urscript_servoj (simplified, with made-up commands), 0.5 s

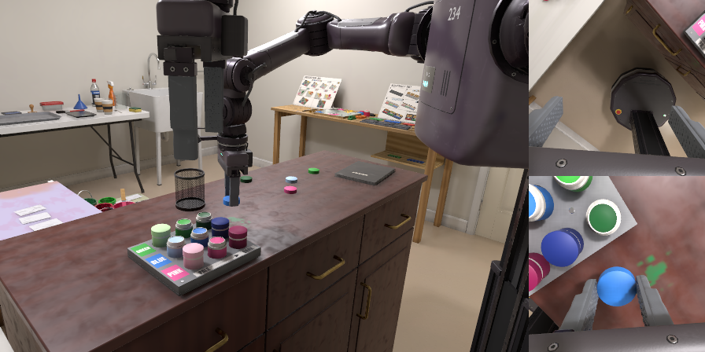R joints 93 41 -111 95 -71 0 121, 492 -207 87, 1 0 -100, 38 -93 1, 39. L joints -31 139 44 110 -76 38 146, 450 245 342, 0 0 -100, 0 -100 0, 110. Torso joints 843. Base. Camera 355 632 429, 7 -95 -32, -100 -8 3
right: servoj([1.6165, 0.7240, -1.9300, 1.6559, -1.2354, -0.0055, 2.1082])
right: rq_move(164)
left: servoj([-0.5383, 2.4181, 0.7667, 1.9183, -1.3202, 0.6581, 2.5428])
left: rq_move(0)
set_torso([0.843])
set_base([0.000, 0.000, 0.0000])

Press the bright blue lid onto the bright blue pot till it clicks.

right: servoj([1.6446, 0.3827, -1.9457, 1.4192, -1.2326, 0.1099, 2.3218])
right: rq_move(187)
left: servoj([-0.5303, 2.4201, 0.7687, 1.9158, -1.3270, 0.6668, 2.5389])
set_torso([0.839])
set_base([0.000, 0.000, 0.0001])
